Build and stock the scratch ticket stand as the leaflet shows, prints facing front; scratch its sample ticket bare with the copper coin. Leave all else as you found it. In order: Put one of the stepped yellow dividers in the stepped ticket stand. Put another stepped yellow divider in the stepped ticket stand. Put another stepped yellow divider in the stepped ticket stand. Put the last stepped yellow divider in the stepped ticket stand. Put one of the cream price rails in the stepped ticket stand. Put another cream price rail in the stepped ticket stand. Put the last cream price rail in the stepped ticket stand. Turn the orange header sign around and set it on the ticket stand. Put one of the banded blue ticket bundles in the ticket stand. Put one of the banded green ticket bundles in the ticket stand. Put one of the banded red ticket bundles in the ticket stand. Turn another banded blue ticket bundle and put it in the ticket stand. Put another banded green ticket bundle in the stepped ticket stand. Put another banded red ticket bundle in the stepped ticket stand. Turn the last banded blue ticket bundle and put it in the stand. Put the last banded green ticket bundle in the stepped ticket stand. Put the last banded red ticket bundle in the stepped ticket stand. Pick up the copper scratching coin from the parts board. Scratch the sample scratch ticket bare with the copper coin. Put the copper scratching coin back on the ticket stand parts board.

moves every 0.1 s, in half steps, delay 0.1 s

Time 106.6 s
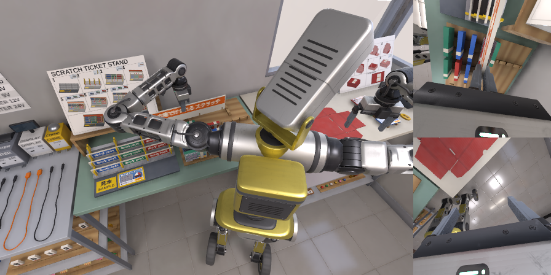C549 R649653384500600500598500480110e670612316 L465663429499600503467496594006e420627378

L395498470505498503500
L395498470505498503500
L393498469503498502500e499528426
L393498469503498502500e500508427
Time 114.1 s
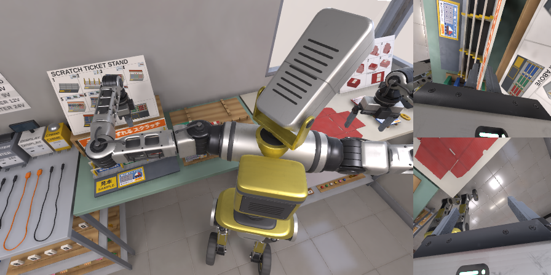C549 R649653384500600500598500480110e670611316 L412667413500600501468499595018e418627342

L608500520
L609502519
L606500519501502498500
L606500519
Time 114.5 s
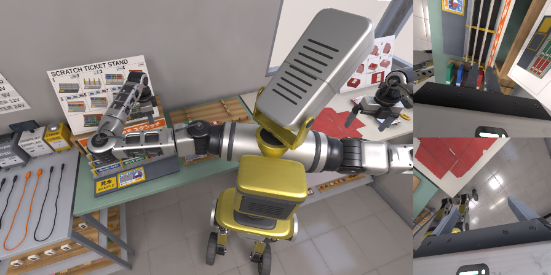C549 R649653384500600500598500480110e670611316 L435667417500600501468499595018e417627347

L606502519
L605512521
L602524524498502499505
L591542526
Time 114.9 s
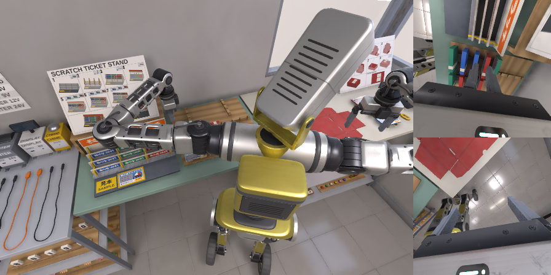C549 R649653384500600500598500480110e670611316 L458669421500600501469499595021e417627360

L578560528501502498506
L565578528
L554584526501500498503
L543576525
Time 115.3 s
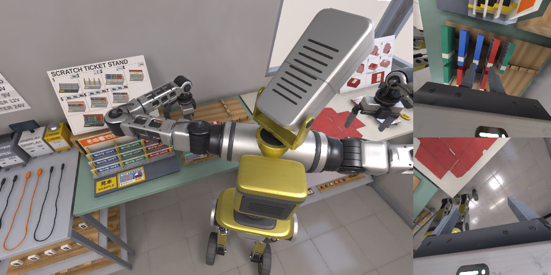C549 R649653384500600500598500480110e670611316 L474683427500600500470500595032e420629377

L532560521500500500500
L516532512
L505510503
hold
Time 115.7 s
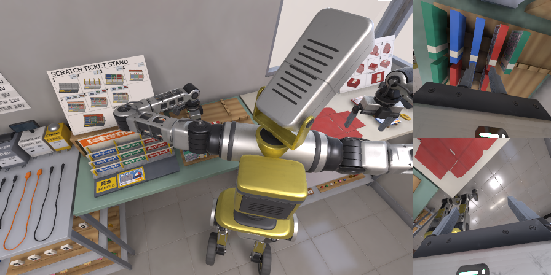C549 R649653384500600500598500480110e670611316 L480693430500600500470500595032e423633386

hold
B499500500
B490500500
B475500499
B461500499
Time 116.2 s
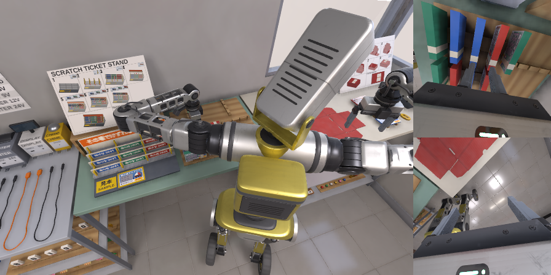C549 R649653383500600500598500480110e670611315 L480694429500600500470500595032e423633384

B455500499
B460500500
B473500500
L500502504
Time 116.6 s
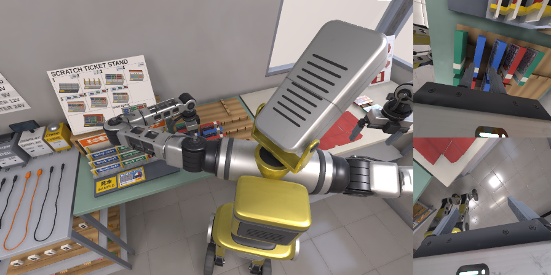C549 R645653365500600500598500479110e666611298 L476693412501600500470500595032e419633368

hold
hold
hold
hold
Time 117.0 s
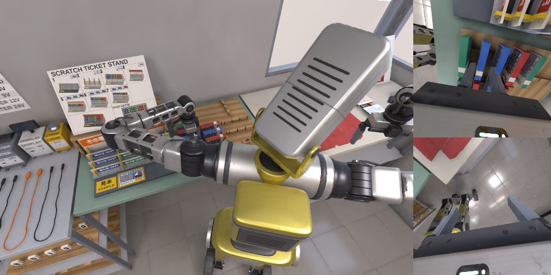C549 R645653363500600500598500479110e666611295 L476693410500600500470500595032e419633365

hold
hold
L498522499500500500497
L499544497500500500496
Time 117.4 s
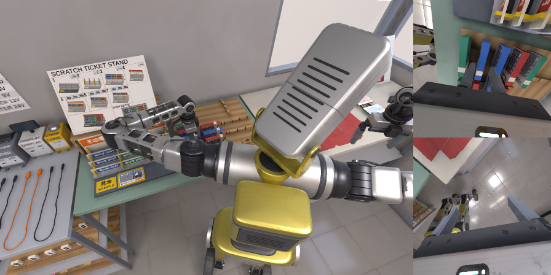C549 R645653363500600500598500479110e666611295 L476693410500600500470500595032e419633365

L499548497
L500536500
L500520500
hold
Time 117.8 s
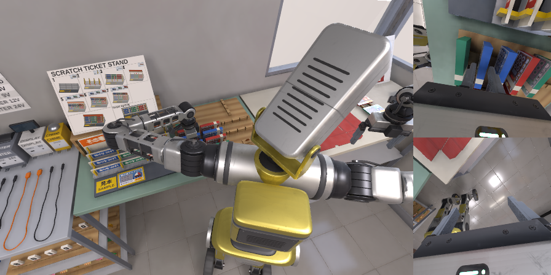C549 R645653363500600500598500479110e666611295 L475703409500600500470500595028e419635366

hold
L500498500500500500472
hold
hold
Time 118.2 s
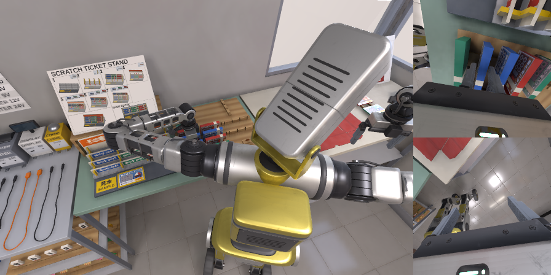C549 R645653363500600500598500479110e666611295 L475703409500600500470500595017e419635366

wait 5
L501500503
hold
hold
hold
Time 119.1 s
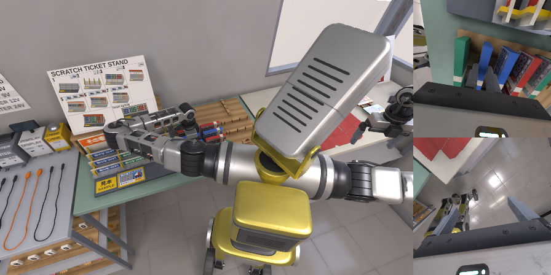C549 R645653363500600500598500479110e666611295 L475703410501600500470500595017e419635366

L500464500
L494430499
L466424492
L434438483
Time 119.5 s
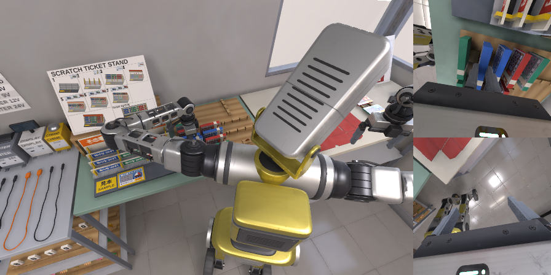C549 R645653363500600500598500479110e666611295 L474693409501600500470500595017e418633365

L412460477498498499500
L400480473
L396490473499498502500
L396492473e494480418
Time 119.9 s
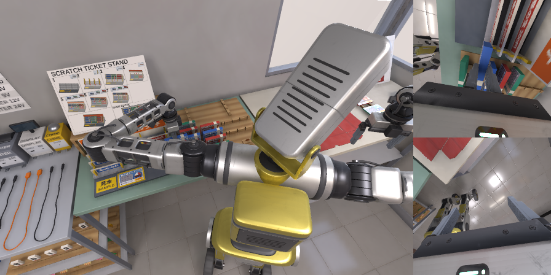C549 R645653363500600500598500479110e666611295 L455686404501600500469501595017e413627348

L396492473e498486423
L397492476
L397492476
L396490473500498500500
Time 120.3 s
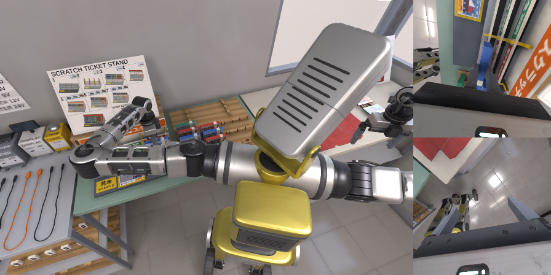C549 R645653363500600500598500479110e666611295 L432684399501600500469501595017e413623331

L396490473
L396490473e505500471
L398492474501500503500
L397490476501498503500
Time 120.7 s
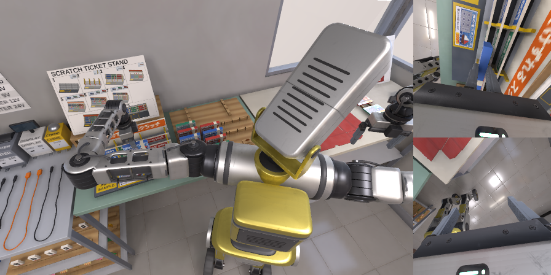C549 R645653363500600500598500479110e666611295 L409682393501600500468500595017e414621322

L396490473
L398490474
L402494474
L409496478
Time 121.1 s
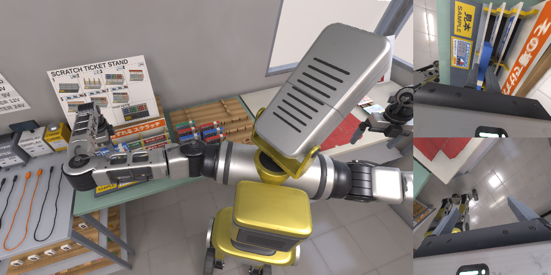C549 R645653363500600500598500479110e666611295 L387680387501600500467500594017e414621320

L433506485
L459514491
L481512496
L494504499500498500500
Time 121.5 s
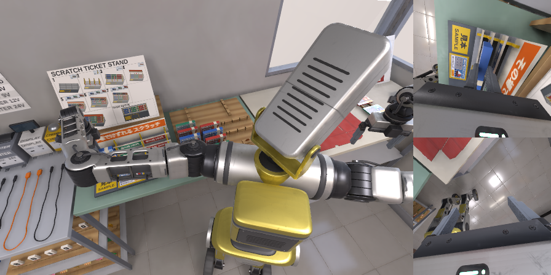C549 R645653363500600500598500479110e666611295 L374682384500600500467500594017e414622324

hold
hold
hold
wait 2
L502514501
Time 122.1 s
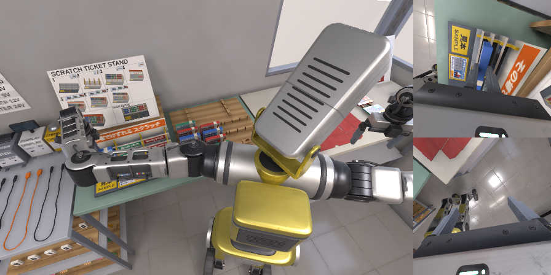C549 R645653363500600500598500479110e666611295 L374682384500600500466500594017e414622324

L502528501
L499532502
L498528503
L499522502
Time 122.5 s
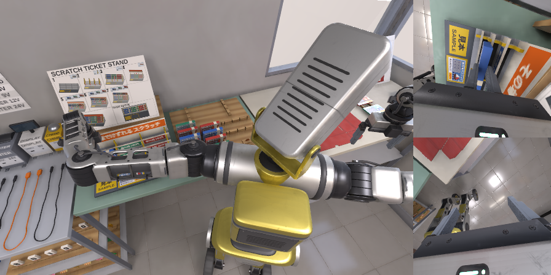C549 R645653363500600500598500479110e666611295 L374688384500600500466500594017e414623325

L500518500
L501512498
L501510498
L501516498
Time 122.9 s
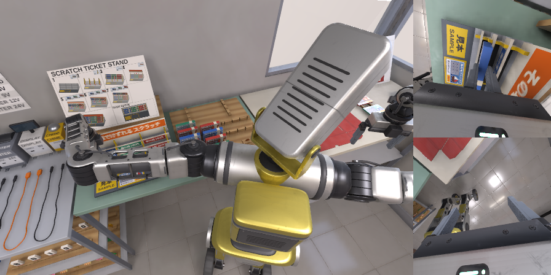C549 R645653363500600500598500479110e666611295 L374692384500600500466500594017e413623325

L501524498
L500526500
L499522502
L499512502
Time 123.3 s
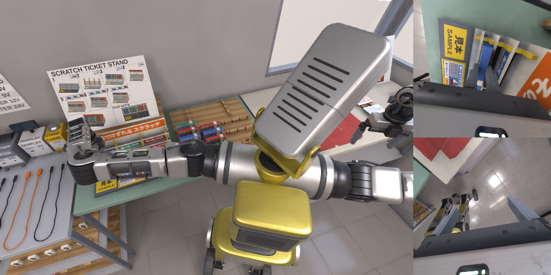C549 R645653363500600500598500479110e666611295 L374697384500600500466500594017e413624326

hold
hold
L500500500500500500510
L500500500500500500505
hold
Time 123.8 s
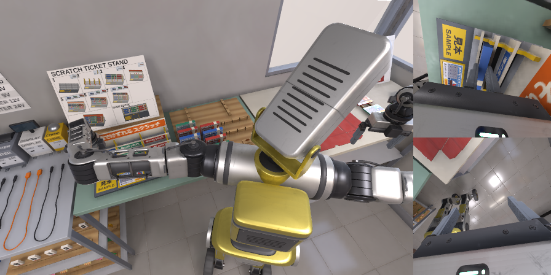C549 R645653363500600500598500479110e666611295 L374698384500600500467500594027e413624327

hold
L503494499e502504492
L513470501e503500483
L530446503
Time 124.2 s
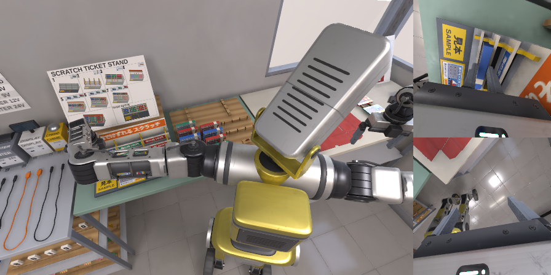C549 R645653363500600500598500479110e666612295 L374697384500600500467500594022e413624326

L562458508
L593484511500502500503
L607498515
L611504515
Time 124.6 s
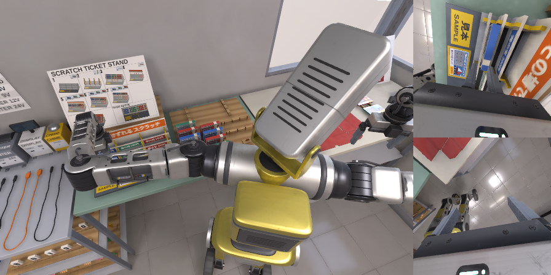C549 R645653363500600500598500479110e666611295 L387689386500600500467500594026e414622320

L611506515e502498492
L611506515e499506502
L611506515501502498500
L611506515501502498503
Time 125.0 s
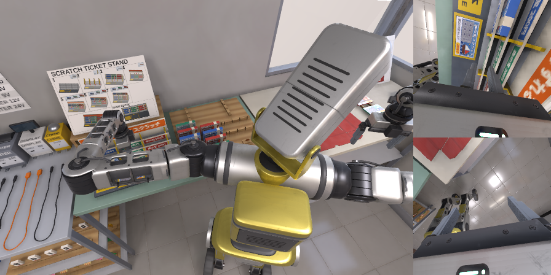C549 R645653363500600500598500479110e666611295 L410690389500600500467500594025e415621318

L609506514
L610506517498502499500
L609506514
L609504514e491520560
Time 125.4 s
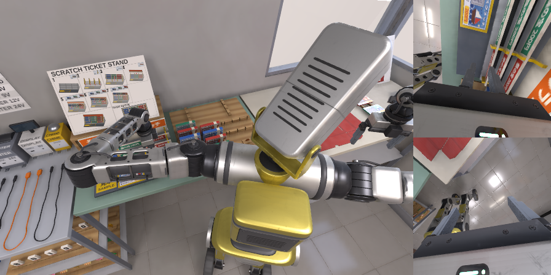C549 R645653363500600500598500479110e666611295 L434691392500600500469500595028e414621325

L609504514
L609506514500502500503
L609506514
L607504515
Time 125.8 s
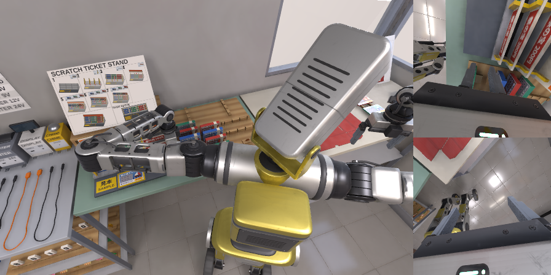C549 R645653363500600500598500479110e666611295 L458692395499600500470500595032e413626341

L590504512
L568504509
L538502506
hold
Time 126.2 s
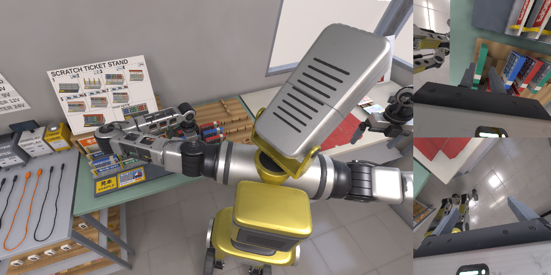C549 R645653363500600500598500479110e666611295 L478693398499600500470500595031e417632360

L500500500
hold
hold
L500522500501502498497
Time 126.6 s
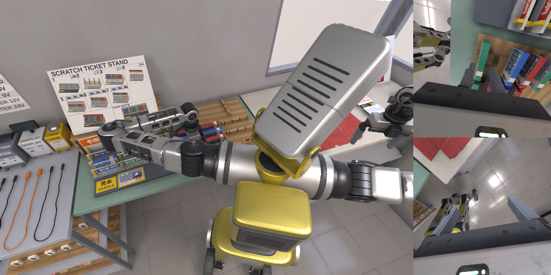C549 R645653363500600500598500479110e666611295 L479693398500600500470500595031e417632362

L500544500
L498546499
L500536500
L500520500
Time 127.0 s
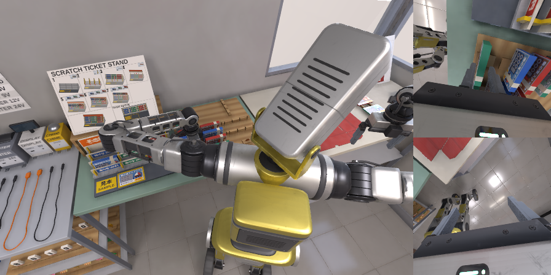C549 R645653363500600500598500479110e666611295 L479700398500600500470500596028e417633362

L500506500
hold
L500500500500500500472
hold
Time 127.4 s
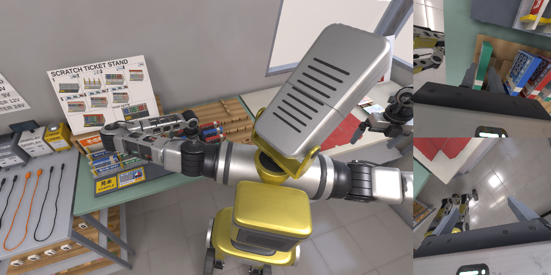C549 R645653363500600500598500479110e666611295 L479703398500600500470500596028e418634362

hold
hold
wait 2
L500468500
L494436499
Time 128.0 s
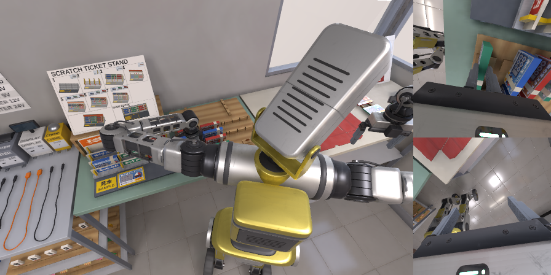C549 R645653363500600500598500479110e666611295 L479703398500600500470500596017e418634362

L464434498500498500500
L433450496
L412466496
L403478496e484480410
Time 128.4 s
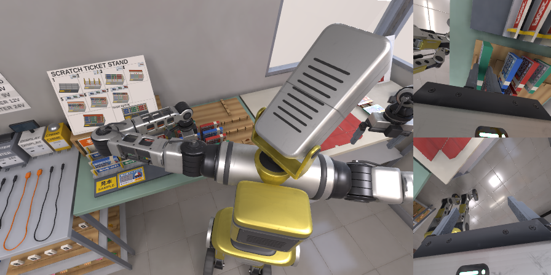C549 R645653363500600500598500479110e666611295 L472691397501600500470500595017e414629353

L402484495500498500500
L402486495
L399486495
L401484496
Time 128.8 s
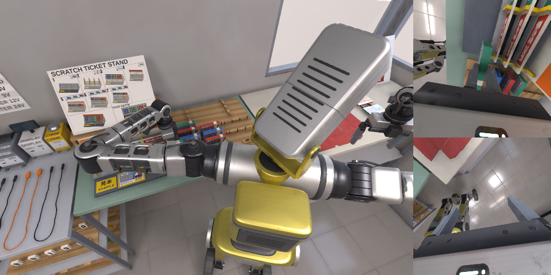C549 R645653363500600500598500479110e666612295 L451687396501600500469500595017e413625335

L402484495499498502500
L400484494e504498468
L400484494e504500472
L402484495e504498481
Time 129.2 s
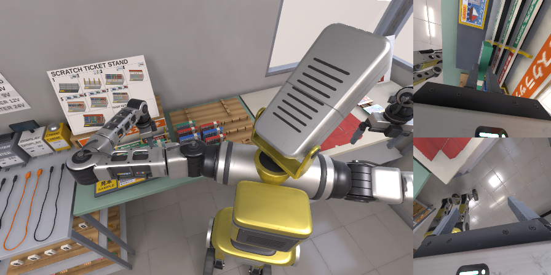C549 R645653363500600500598500479110e666611295 L426683395501600500468500595017e414623324

L403486496502498501500e502498488
L410488497e500504496
L433502496
L460514498499500502500
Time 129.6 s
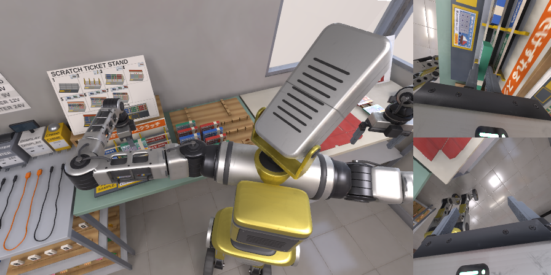C549 R645653363500600500598500479110e666611295 L406680394501600501467500594017e414623322

L481512501
hold
L500500500
hold
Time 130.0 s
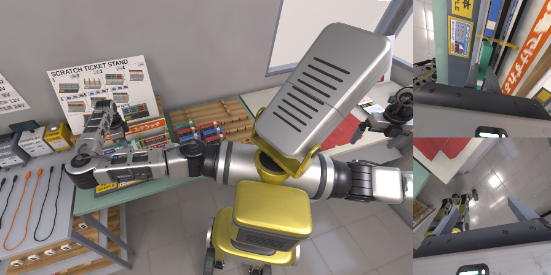C549 R645653363500600500598500479110e666611295 L402682394500600500467500594017e414623323

hold
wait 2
L501512498
L501528498
L500532500
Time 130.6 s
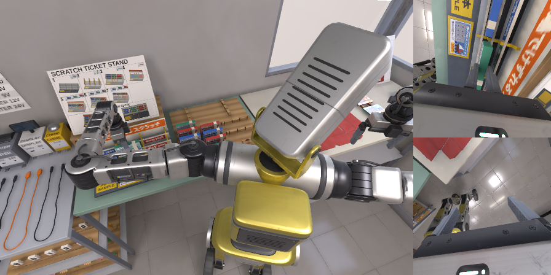C549 R645653363500600500598500479110e666611295 L403685394500600500467500594017e414623323

L498528503
L498524503
L500520500
L501512498
